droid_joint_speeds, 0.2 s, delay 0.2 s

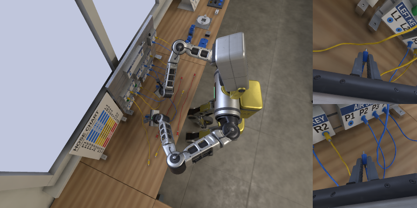R joints 107 6 -131 101 -105 88 -51, 467 -143 98, 40 -59 -70, -63 -74 26, 12. L joints 92 40 -117 112 -144 45 -71, 511 99 77, 61 -28 -74, 2 -93 36, 12. Torso joints 361. Base. Camera 329 456 1155, 11 -39 -91, -99 -14 -6

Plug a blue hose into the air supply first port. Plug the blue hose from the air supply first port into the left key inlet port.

[-0.20, 0.57, 0.10, 0.10, -0.72, -0.24, -0.90, 1.00, 0.13, -0.35, -0.23, -0.68, 0.62, -0.79, -0.67, 1.00, -0.001, 0.000, 0.000, 0.00]
